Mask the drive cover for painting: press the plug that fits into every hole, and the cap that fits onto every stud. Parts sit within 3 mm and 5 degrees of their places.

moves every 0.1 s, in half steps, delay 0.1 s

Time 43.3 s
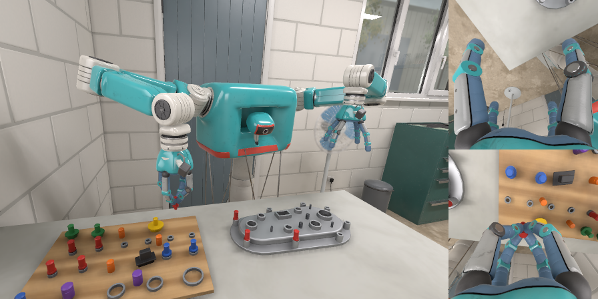C516 R479560371500600500406500534005t500492622i508500623m500511622r489500623e416493402 L602537427501600500413501450126t500573623i573500623m500427623r427500623e651495479

R601500543502500500500e558536442
R599498541e568530442
R599498543e576532445
R599498543e588532448
R599498543e593524454
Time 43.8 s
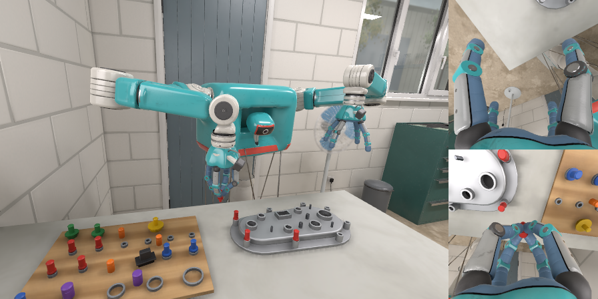C516 R505561383500600502406499534005t500492622i508500623m500511622r489500623e435502387 L602537427500600501413501450126t500573623i573500623m500427623r427500623e651495479

R599498541
R597502543502500500500
R593504540
R576516533t500518488i472501478m499470477r530501477
R556524526
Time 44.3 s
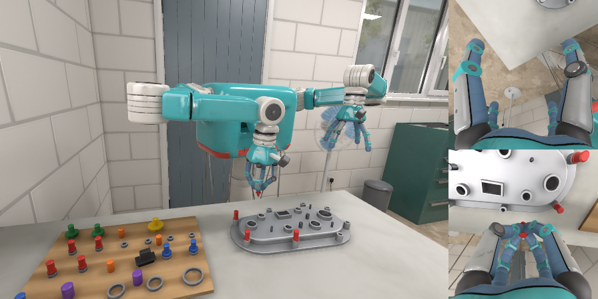C516 R531562394499600503406498534005t500492622i508500623m500511622r489500623e461508379 L602537427500600501413501450126t500573623i573500623m500427623r427500623e651495479

R533526516500500500500i472501478m499470477r530501477
R514520507i471501478m499470477r530501477
R502510502i471501478m499470477r530501477
R498502502i472501478m499470477r530501477
Ri472501478m499470477r530501477
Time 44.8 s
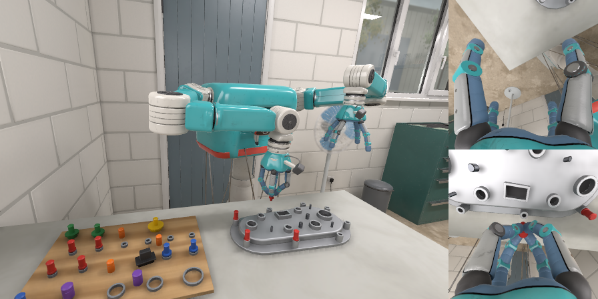C516 R538567396499600503406498535005t500492622i508500623m500511622r489500623e467511379 L602537427500600501413501450126t500573623i573500623m500427623r427500623e651495479

Ri472501478m499470477r530501477
Ri472501478m499470477r530501477
Ri472502478m499470477r530501477
Ri472502478m499470477r530502477
R498496502i472502478m499470477r530502477
Ri472502478m499470477r530502477
Ri472502478m499470477r530502477
Ri472502478m499470477r530502477
Ri472502478m498470477r530502477
R498502502i472502478m498470477r530502477
R498512502500500502500i472502478m498470477r530502477
R498518502i472502478m498470477r530502477
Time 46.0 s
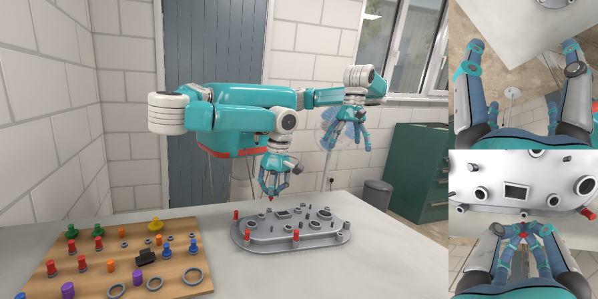C516 R537568396499600503406498535005t500492622i508500623m500511622r489500623e466511379 L602537427500600501413501450126t500573623i573500623m500427623r427500623e651495479

R498520500i472502478m498470477r530502477
R498518502498500500500i472502478m498470477r530502477
R498514502i472502478m498470477r530502477
R500510502i472502478m498470477r530502476
R500508502i472502478m498470477r530502476
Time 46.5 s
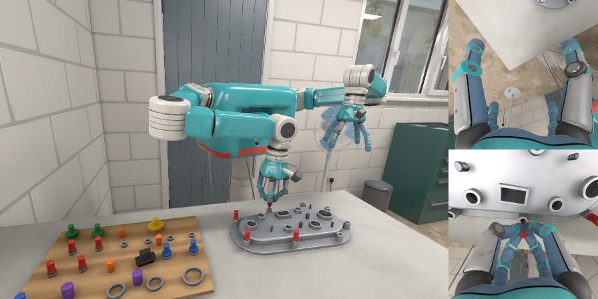C516 R537573396498600502406498535005t500492622i508500623m500511622r489500623e467514379 L602537427500600501413501450126t500573623i573500623m500427623r427500623e651495479

R498508500i472502478m498470477r530502476
R498510500t499517488i472502478m498470477r530502477
R498514502500500502500t499517488i472502478m498470477r530502477
R496518502t499517488i472502478m498470477r530502477
R494522502502500502500t499517488i472502478m498470476r530502477
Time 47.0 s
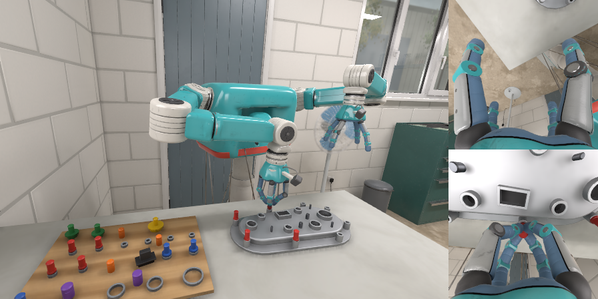C516 R537575396498600501406498534005t500492622i508500622m500511622r490500622e467515379 L602537427500600500413501450126t500573623i573500623m500427623r427500623e651495479

R494522504t499517488i472502478m498470476r530502477
R492522503t500518487i471500477m500471478r529500478
hold
hold
R494514504t500514491i477500484m500477485r523500485
R494510502t500505498i491500496m500491496r509500496
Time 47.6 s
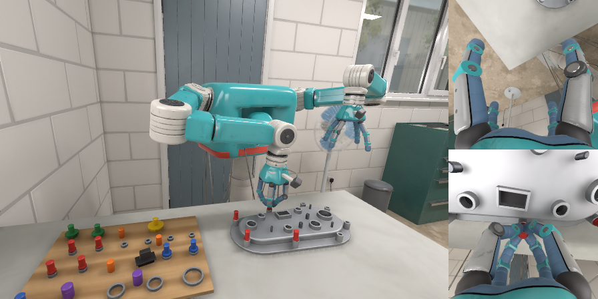C516 R537576396498600502406498534005t500492621i508500622m500510622r490500622e467516379 L602537427500600500413501450126t500573623i573500623m500427623r427500623e651495479

R496504502t500499500i501500500m500501500r499500500
R496500502t500498500i502500500m500502500r498500500
R496500502500500500500t500497500i503500500m500503500r497500500
Rt500496500i504500500m500504500r497500500
R498496502t500490500i511500500m500508500r492500500
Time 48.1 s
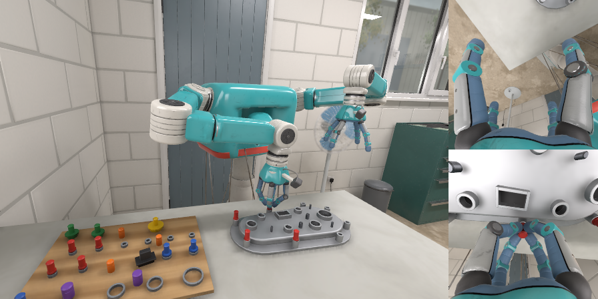C516 R537576396498600502406497534012t500488622i511500623m500513622r486500623e467516379 L602537427500600501413501450126t500573623i573500623m500427623r427500623e651495479

R500492502t500489500r492500500
R500480502t500493501r494500501
R496470500m500503501
R482456495
R463450487t500502501i499500501m500500501r501500500
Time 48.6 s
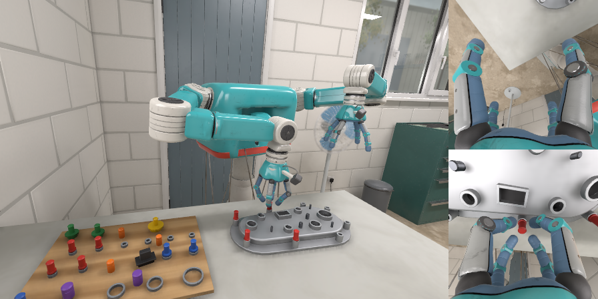C516 R536572396498600502406497534029t500478623i521500623m500521623r478500624e465513379 L602537427500600501413501450126t500573623i573500623m500427623r427500623e651495479

R434460475t500505498i492500497m500492497r509500496
R408476466t500502500i499500500m500499500r502500500
R394488461
R392494461e391468537 Le500500500
R392496461
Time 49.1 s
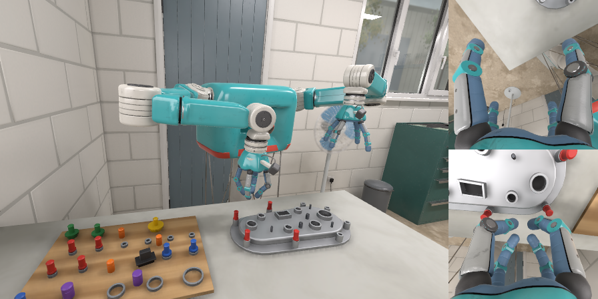C516 R515565387498600502406498534025t500481623i519500622m500519623r481500623e440505384 L602537427500600501413501450126t500573623i573500623m500427623r427500623e651495479

R392496461498500500500r499500500
R393498459
R393498459500500498500
R392496461
R392496461
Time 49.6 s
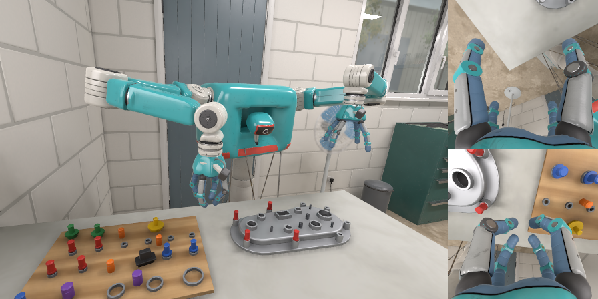C516 R486565375500600502406499535026t500480623i520500623m500520623r480500623e417496400 L602537427500600501413501450126t500573623i573500623m500427623r427500623e651495479

R394498461498500500500
R394498461
R392496461
R392498461
R394500461
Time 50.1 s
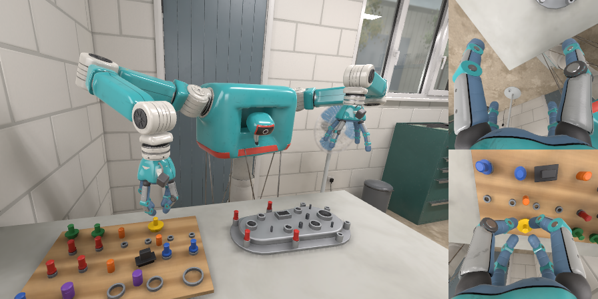C516 R458565364500600501406500535026t500480623i520500623m500520623r480500623e408488413 L602537427500600501413501450126t500573623i573500623m500427623r427500623e651495479

R398504461
R410510468498500500500
R428516475
R453516483
R478516493500500500500
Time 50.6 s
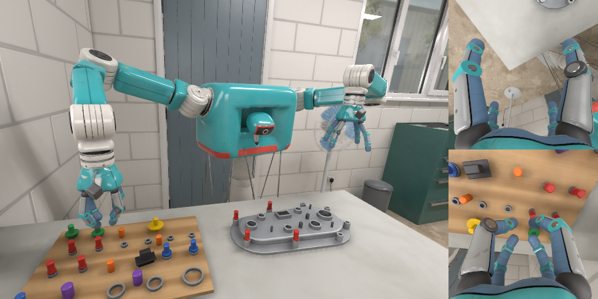C516 R435569354501600500406501535026t500480623i520500623m500520623r480500623e406487415 L602537427500600500413501450126t500573623i573500623m500427623r427500623e651495479

R492510499
hold
R500498502
hold
hold
hold
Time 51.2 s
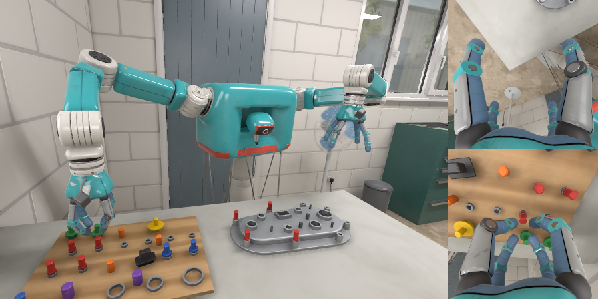C516 R433571353501600500406501535026t500480623i520500623m500520623r480500623e406488415 L602537427500600501413501450126t500573623i573500623m500427623r427500623e651495479

hold
R502498500
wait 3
R500506502
R498516502
R498524500
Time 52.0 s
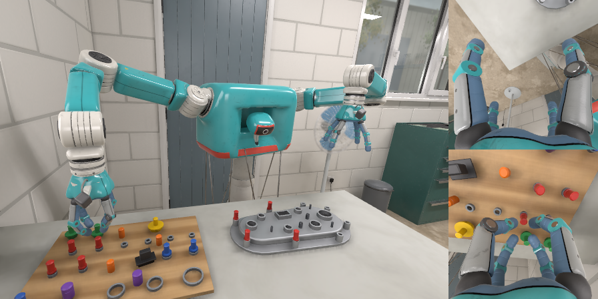C516 R434572353501600500406501535026t500480623i520500623m500520623r480500623e407489414 L602537427500600500413501450126t500573623i573500623m500427623r427500623e651495479

R500526500t500504500i497500500m500496500r505500500
R500522502t500505500i496500500m500495500
R498516502t500505500i496500500m500495500r506500500
R498512500t500505500i496500500m500494500r506500500
R500506500t500505500i496500500m500494500r506500500
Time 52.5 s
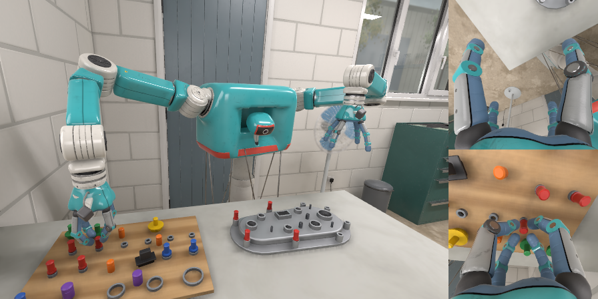C516 R434578353501600500406501535017t500485623i517500623m500516623r485500624e407491412 L602537427500600500413501450126t500573623i573500623m500427623r427500623e651495479

Rt500505500i496500500m500494500r506500500
R498498502t500505500i495500500m500494499r506500499
Rt500500499i495500500m500499499r501500499
R498496502t500502499i499500499m500496498r503500498
R500486500t500510495i488500493m500485492r515500492
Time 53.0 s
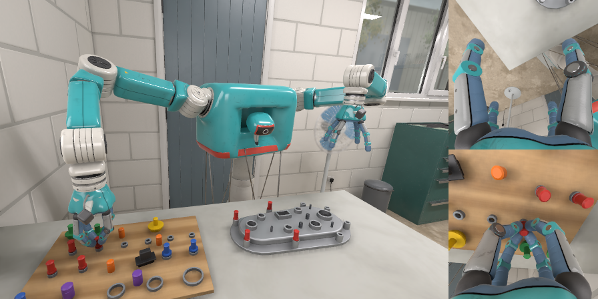C516 R433579353501600500406501535010t500489624i512500624m500512624r489500624e407491412 L602537427500600500413501450126t500573623i573500623m500427623r427500623e651495479

R502472500t500518489i478500485m500474483r525500483
R508450503t500517490m500475484r524500484
R520434503t500515490r523500485
R546432505t500515491r522500486
R574440507500500498500
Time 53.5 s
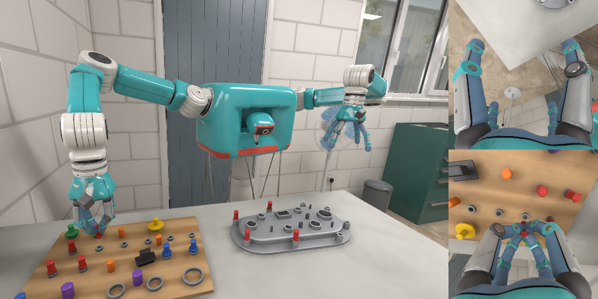C516 R436568353501600500406501535006t500491623i511500622m500511623r492500623e407487415 L602537427500600501413501450126t500573623i573500623m500427623r427500623e651495479

R592460508
R601480511
R605494511e527520456
R607498511
R607498511
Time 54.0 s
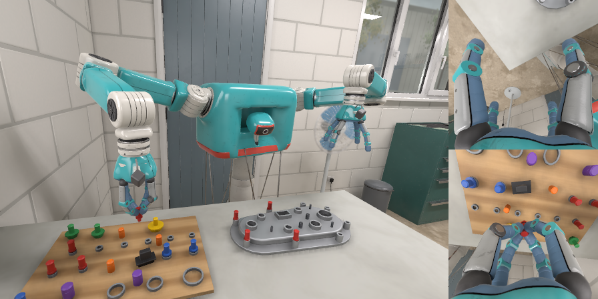C516 R462560356501600500406501535006t500491623i511500622m500511623r492500623e413491406 L602536427501600500413501450126t500573623i573500623m500427623r427500623e651495479

R605500511502502500500
R606498509
R607498511500500500500
R607498511
R605498511e575522451
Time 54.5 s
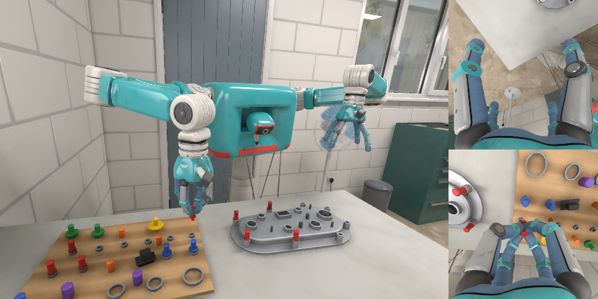C516 R491560360500600501406500535006t500491623i511500622m500511623r492500623e428500391 L602537427500600501413501450126t500573623i573500623m500427623r427500623e651495479

R605498511e581514455
R605498513500500500500
R605498513
R605498511
R605498511500500500500
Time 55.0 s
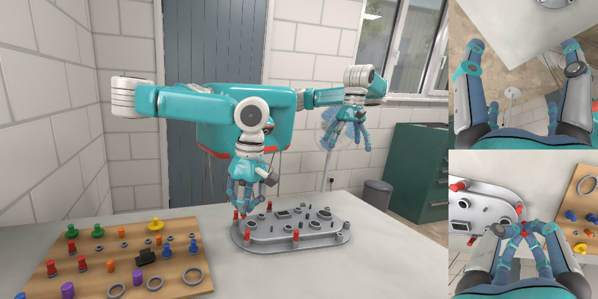C516 R520560363500600501406499535006t500491623i511500622m500511623r492500623e452505381 L602537427500600501413501450126t500573623i573500623m500427623r427500623e651495479

R605498511
R605498511500500500500
R603498513
R603498513500500500500
R603498511
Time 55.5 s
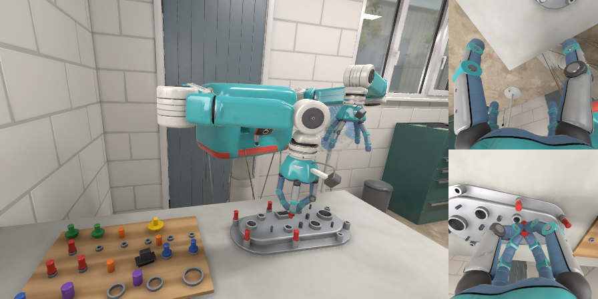C516 R549561366499600502406498535006t500491623i511500622m500511623r492500623e480507379 L602537427501600501413501450126t500573623i573500623m500427623r427500623e651495479

R603500511
R600504511500500500500
R582514510
R560524508t500515490i478501486m500474482r523501484
R532524504t500514491i480501487m500475483r522501485
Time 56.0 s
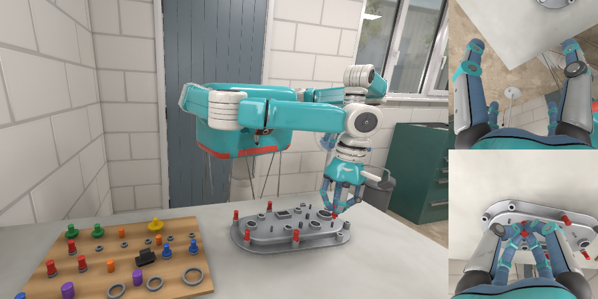C516 R574563369498600503407497535006t500491623i511500622m500511623r492500623e506509387 L602537427500600500413501450126t500573623i573500623m500427623r427500623e651495479

R512518503i480501487r522501485
R502510502i480501487r522501485
Ri480501487r522501485
Ri480501487r522501485
Ri480501487r522501485
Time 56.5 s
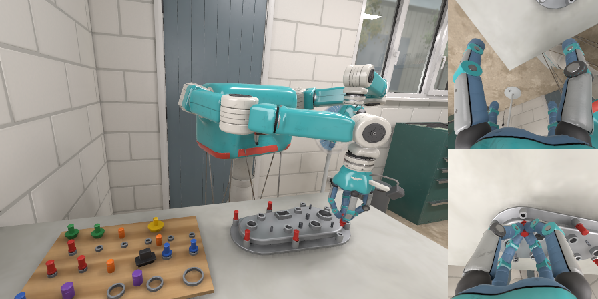C516 R577567370499600503407498535006t500491623i511500622m500511623r492500623e508511388 L602537427500600501413501450126t500573623i573500623m500427623r427500623e651495479

Ri480502487r522502485
Ri480502487r522502485
R498496502i480502487r522502485
Ri480502487r522502485
Ri480502487r522502485
Ri480502487r522502485
Ri480502487r522502485
Ri480502487r522502485
R498502502i480502487r522502485
R500510502i480502487r522502486
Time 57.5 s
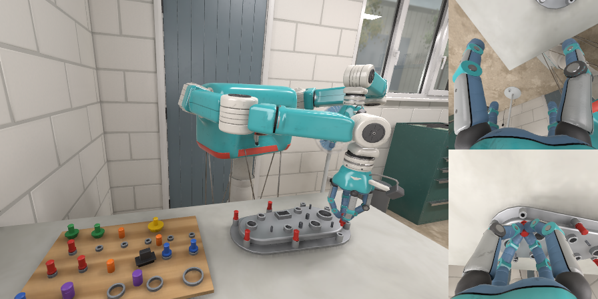C516 R577568370499600503407498535006t500491623i511500622m500511623r492500623e507511388 L602537427500600501413501450126t500573623i573500623m500427623r427500623e651495479

R500516502502500500500i480502487r522502486
R500518504i480502487r522502486
R500516504i480502487r522502485
R500510502i480502487r522502485
R500508502i480502487r522502485
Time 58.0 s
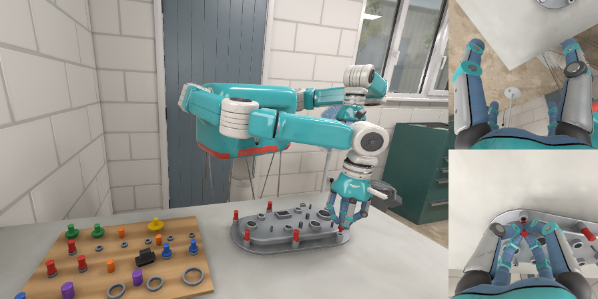C516 R577572370499600504407497535006t500492623i511500622m500511623r492500623e508514389 L602537427500600501413501450126t500573623i573500623m500427623r427500623e651495479

R500508502i480502487r522502485
R498508502i480502487r522502485
R498510502i480502487r522502485
R498514502t500515491i478502486m500474482r523502484
R496518502t500517489i476502483m500471479r526502481
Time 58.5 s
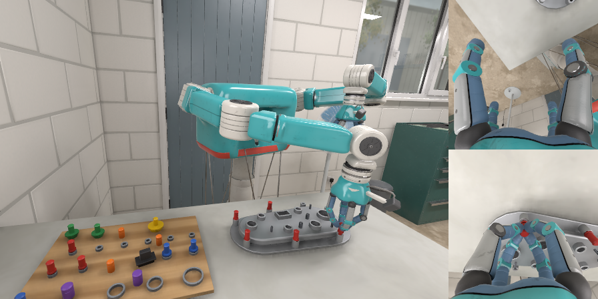C516 R578574370499600503407498535006t500492622i511500622m500511623r492500623e508515389 L602537427500600500413501450126t500573623i573500623m500427623r427500623e651495479

R494522500t500519487i473502480m500469475r528502478
R494526500502500502500i472502479m500468474r529502477
R494526502t500519487i473502480m500468475r529502477 L500498500
Rt500520486m500469476r529500476
R494518502
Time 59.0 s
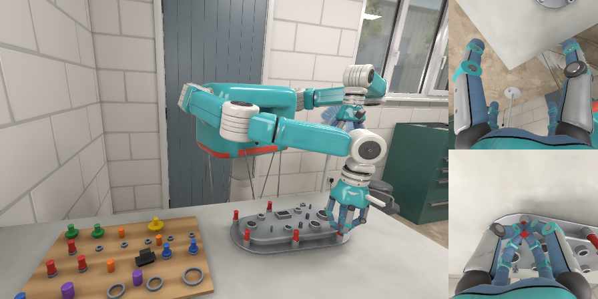C516 R578576370499600504406498535005t500492622i511500622m500510623r492500622e509516389 L602537428500600500413501450126t500573623i573500623m500427623r427500623e651495479

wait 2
R494514502t500511494i485500491m500483490r516500490
R496508502t500499500i499500500m500499500r501500500
R496504502t500498500i501500500m500501500r499500500
R496500502500500500500t500497500i502500500m500502500r498500500
Rt500497500i503500500m500503500r497500500
R498498502t500492500i508500500m500508499r491500499
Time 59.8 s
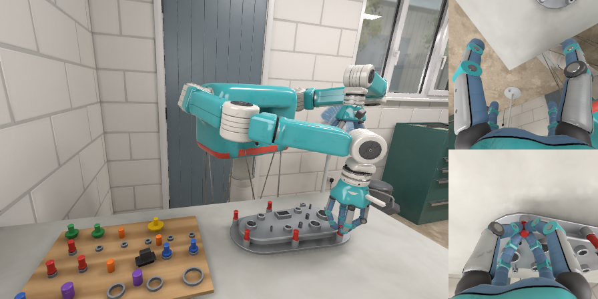C516 R577576370499600504406498535011t500489623i513500622m500513623r489500623e508516389 L602537427500600501413501450126t500573623i573500623m500427623r427500623e651495479

Rt500490500i511500500m500509499r487500499
R500490502i507500501m500507500r490500500
R500480500i503500501r494500501
R496470500
R480458499
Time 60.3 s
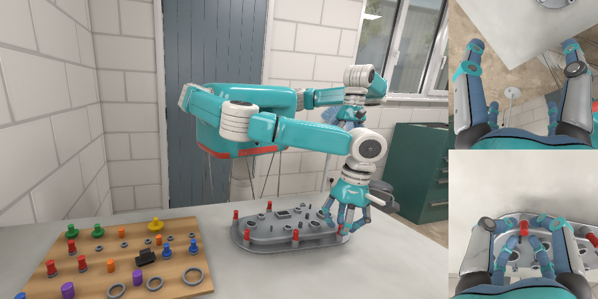C516 R577574370499600504406497535029t500479623i522500623m500521623r478500623e508514389 L602537427500600501413501450126t500573623i573500623m500427623r427500623e651495479

R460450495m500499500
R431458487t500505499i492500497m500491497r509500497
R405474482t500502501i498500500m500499500r502500500
R391488481t500506498i490500496m500490496r511500496
R389496480t500499501i502500501m500503501r498500501
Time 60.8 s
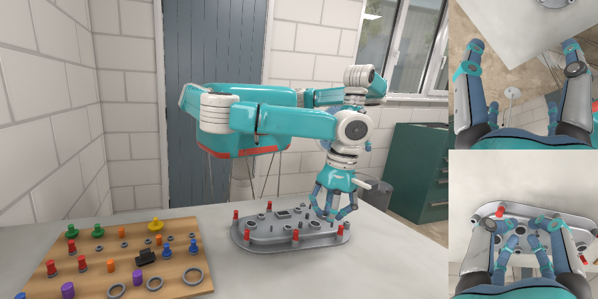C516 R560565366499600503406498535023t500481623i518500622m500517622r482500622e486509380 L602537427500600501413501450126t500573623i573500623m500427623r427500623e651495479

R389498480500500500500
R389498480
R389496480
R389496480500500500500
R389496480
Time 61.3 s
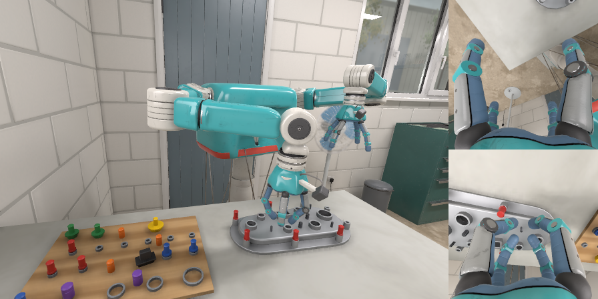C516 R531565360499600503407498535025t500480623i519500623m500519623r481500623e458508379 L602537427500600501413501450126t500573623i573500623m500427623r427500623e651495479

R389498480498500500500
R389498478
R389496480
R389496480
R389496480
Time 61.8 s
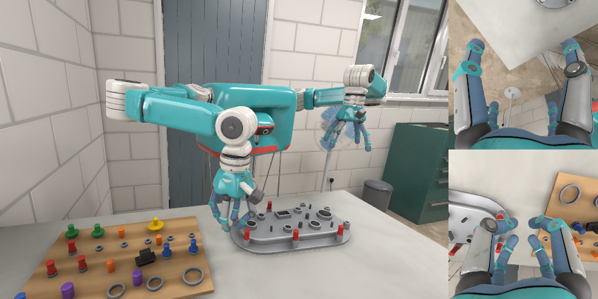C516 R501565353500600502407499536026t500480623i519500623m500519623r480500623e434504387 L602537427500600501413501450126t500573623i573500623m500427623r427500623e651495479

R387496480
R389496480498500500500
R389496478
R389496480
R387498480
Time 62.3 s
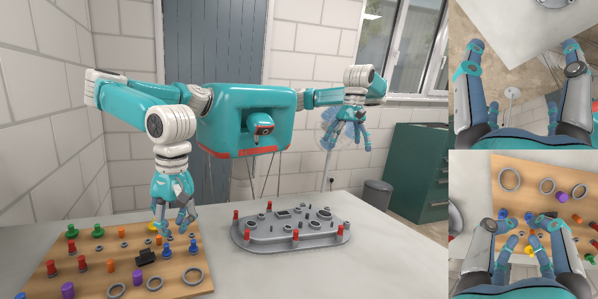C516 R471565347500600501407500536026t500480623i519500623m500519623r480500623e418498398 L602537427500600501413501450126t500573623i573500623m500427623r427500623e651495479

R389498480
R389500480498500498500
R393504481
R407510484
R427516487
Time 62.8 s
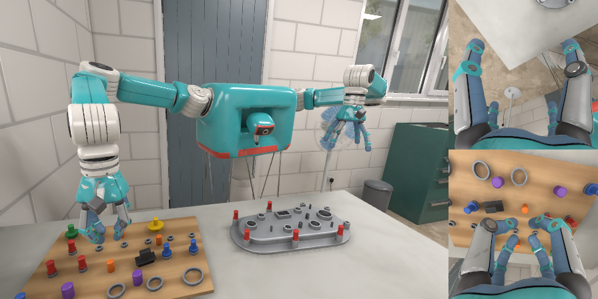C516 R442566341502600501407502536026t500480623i519500623m500519623r480500623e412495405 L602537427500600500413501450126t500573623i573500623m500427623r427500623e651495479

R454518493
R476516498500500502500
R492510499
hold
R500498502
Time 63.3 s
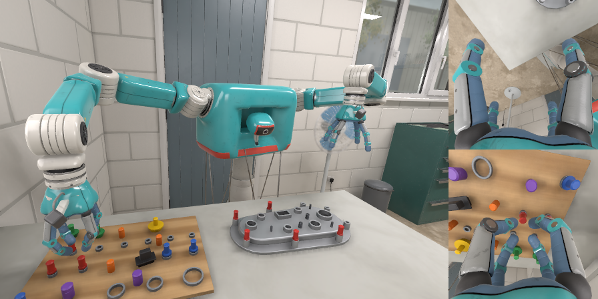C516 R433571339501600500407501536026t500480623i519500623m500519623r480500623e411497405 L602537427500600501413501450126t500573623i573500623m500427623r427500623e651495479

hold
R500498502
R500506502
R500516500
R500522500
R500524500t500504500i497500500m500497500r503500500
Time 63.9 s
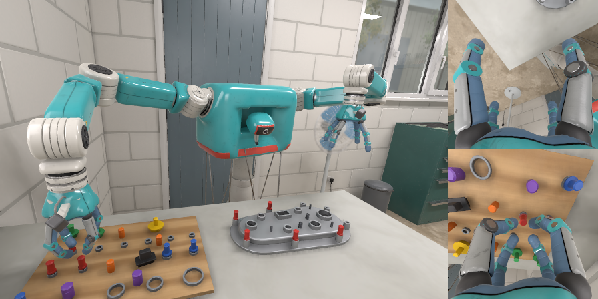C516 R433573339501600501407501536026t500480623i519500623m500519623r480500623e412498405 L602537427500600501413501450126t500573623i573500623m500427623r427500623e651495479

R500522502t500505500i496500500m500496500r504500500
R500518502t500505500m500496500r504500500
R498510502t500505500i496500500m500496500r505500500e504498494
R498504500t500505500i496500500m500496500r505500500
R500500500t500505500i496500500m500496500r505500500
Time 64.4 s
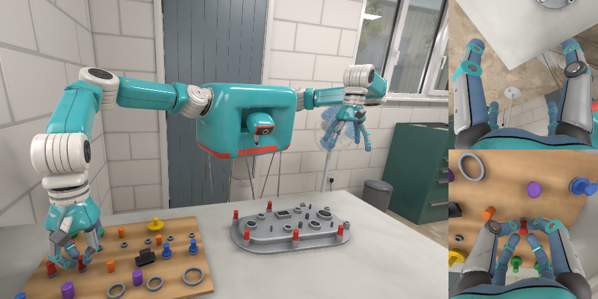C516 R433579339501600501407501536015t500487623i515500623m500515623r485500623e413499404 L602536427500600500413501450126t500573623i573500623m500427623r427500623e651495479

Rt500505500i496500500m500495500r505500500
Ri496500500m500497500r505500500
R500496502t500500499i495500500m500500499r501500500
R500486502t500505497i495500497m500493497r506500497
R500472502t500514492i484500490m500481489r518500489
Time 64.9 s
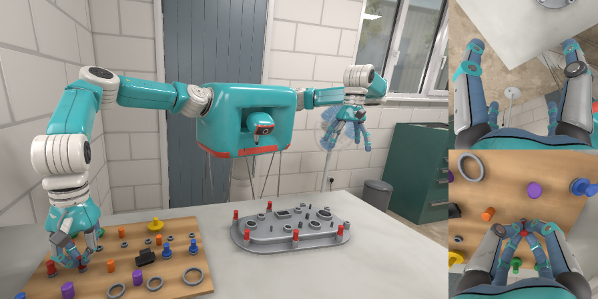C516 R434579339501600501407501536010t500490624i511500624m500514624r488500624e412499404 L602537427500600501413501450126t500573623i573500623m500427623r427500623e652495479

R506448504t500521487i474500481m500471481r528500480
R519430509t500517490i479500486m500476485r524500484
R545430523t500515490i481500487r522500485
R568442535t500515491m500477486
R585462542
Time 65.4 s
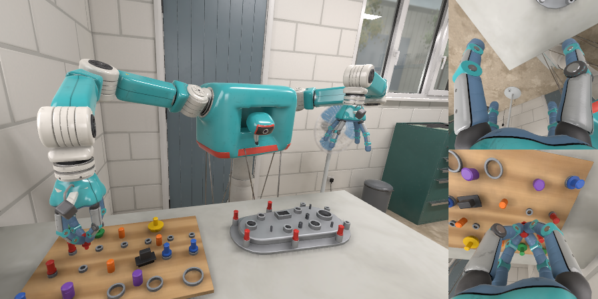C516 R440564342501600500407501536006t500492623i509500622m500512623r490500623e411492407 L602537427500600501413501450126t500573623i573500623m500427623r427500623e651495479

R595482547
R599492547
R599498547
R599498549
R599498549
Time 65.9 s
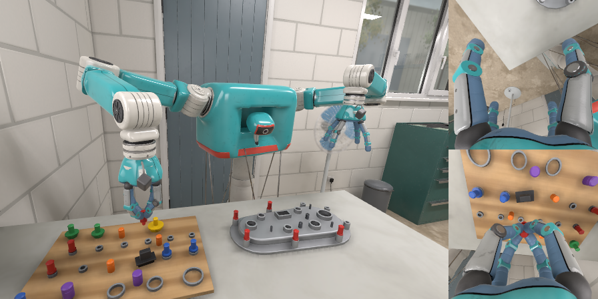C516 R466561355500600500407500536006t500492623i509500622m500512623r490500623e414493404 L602537427500600501413501450126t500573623i573500623m500427623r427500623e651495479

R599498549
R599498549502502500500e541518459
R599500549e549520455
R599498549502500498500e559520454
R599498549
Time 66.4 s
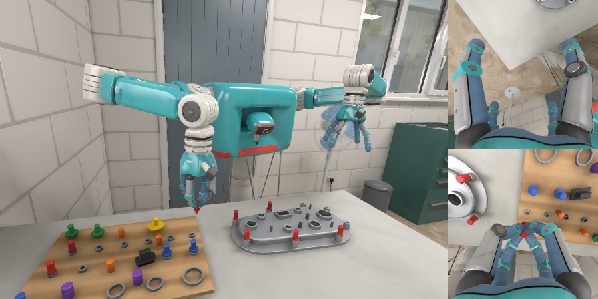C516 R492561369500600501407499536006t500492623i509500622m500512623r490500623e426499393 L602537427500600500413501450126t500573623i573500623m500427623r427500623e651495479

R599498549
R599498551
R599498551502500500500
R597498549
R597498549i481501488m499477485r522501485
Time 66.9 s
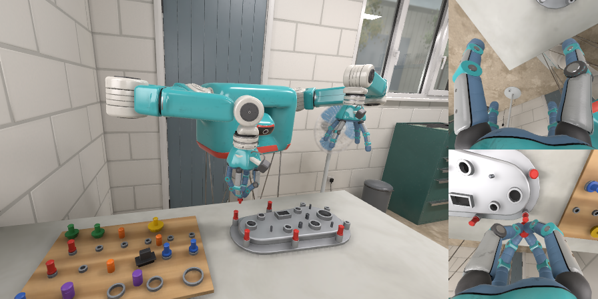C516 R519560382500600502407499536006t500492623i509500622m500512623r490500623e448505382 L602537427501600500413501450126t500573623i573500623m500427623r427500623e651495479

R597498551
R599498551
R599498549500500500500
R597498549
R595500549e604498509
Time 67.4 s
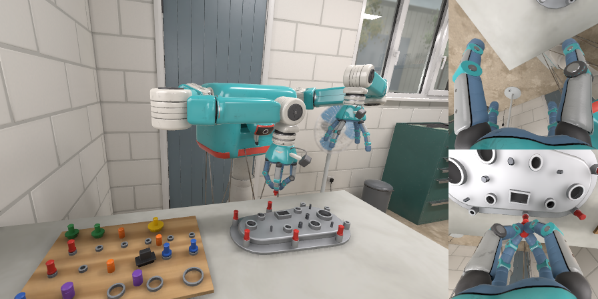C516 R545561396499600503407498536006t500492623i509500622m500512623r490500623e477509379 L602537427501600501413501450126t500573623i573500623m500427623r427500623e651495479

R591504548500500500500e601500517
R577514541
R558524530
R531526516500500500500i481501488m499477485r522501485
R512520507t500514491i481501488m499477485r522501485
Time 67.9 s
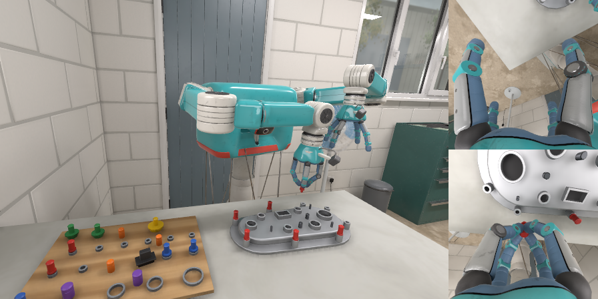C516 R565565406499600503407498536006t500492623i509500622m500512623r490500623e497511383 L602537427500600500413501450126t500573623i573500623m500427623r427500623e651495479

R502510504i481501488m499476485r522501485
Ri481501488m499477485r522501485
Ri481501488m499477485r522501485
Ri481501488m499477485r522501485
R498500500i481501488m499477485r522501485
